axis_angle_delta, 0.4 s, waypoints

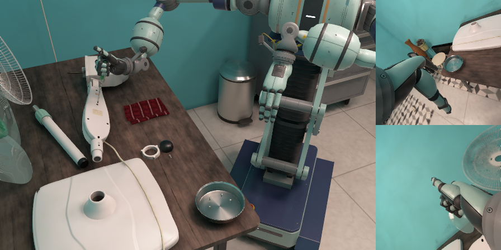R 549 -603 270, 93 33 16, 26 -89 37, 0, tips 68 94 80, 22 39 61, 5 38 58, -12 34 52. L 517 -42 258, 0 0 -100, -100 0 0, 96, tips 15 12 123, 21 -106 124, 4 -106 125, -13 -107 122. Camera 1496 97 982, -71 -29 -64, -38 93 0

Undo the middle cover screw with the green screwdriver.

right position: -0.5 -5.6 1.5; rotation: 0.16 -0.26 -0.95 44.5; thumb: -0.4 0.2 0.0; index: 0.0 0.5 -0.3; middle: 0.0 0.6 -0.5; ring: 0.0 0.5 -0.5
left position: 0.0 0.0 -0.1
